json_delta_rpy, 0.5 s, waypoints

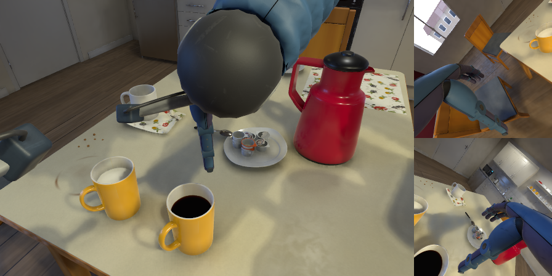R 704 -115 221, 15 -27 -95, 47 -82 31, 116, tips 15 -27 139, 23 111 142, 6 111 143, -11 111 137. L 761 247 235, 0 0 -100, -100 0 0, 116, tips 15 27 139, 23 -111 142, 6 -111 142, -10 -112 137. Camera 526 226 480, 37 -72 -59, -90 -44 -2

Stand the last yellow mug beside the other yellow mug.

{"done": true}
